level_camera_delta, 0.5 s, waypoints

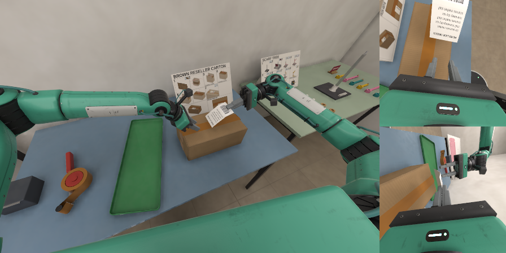R 172 406 464, -89 33 -31, -32 -94 -11, 0. L 22 460 408, 61 77 21, 33 -1 -94, 30. Base. Head -12 49. Camera 695, 0 75 66, 100 0 0

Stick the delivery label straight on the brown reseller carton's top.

R498499500500500500499 L499500500500500500500
